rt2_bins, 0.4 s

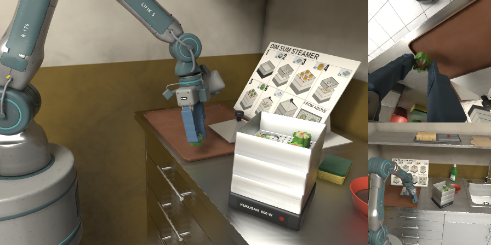R 504 -175 64, 14 -16 -98, 76 65 0, 35. Camera 84 -932 446, 41 83 -37, 90 -43 2

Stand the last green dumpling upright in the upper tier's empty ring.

0 130 122 152 128 127 127 157
